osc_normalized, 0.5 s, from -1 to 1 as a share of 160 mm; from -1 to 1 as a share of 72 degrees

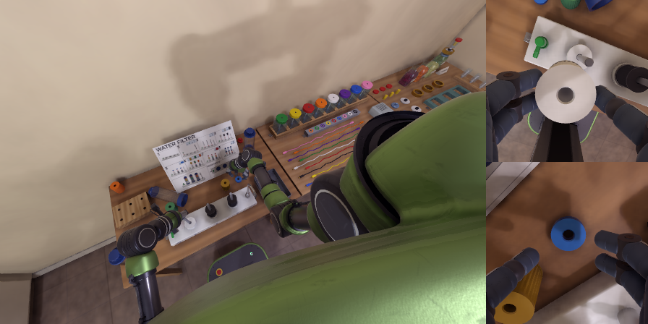R 517 -213 56, 0 0 -100, -57 -82 0, 50, tips 0 -34 145, 12 32 146, -12 33 146. L 353 138 260, 25 7 -97, 27 -96 0, 42, tips 0 30 145, 12 -29 147, -12 -29 147. Base. Camera 92 -30 1010, 45 -23 -86, -45 -89 0

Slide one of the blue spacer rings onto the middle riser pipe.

[0.005, -0.007, -0.181, 0.000, 0.000, 0.000, 0.21, 0.000, 0.000, 0.000, 0.000, 0.000, 0.000, 0.000, 0.000, 0.000, 0.146, -0.100, -0.024, 0.013, 0.012, 0.000, 0.58, 0.000, 0.000, 0.000, 0.000, 0.000, 0.000, 0.000, 0.000, 0.000, 0.000, 0.000, 0.000]
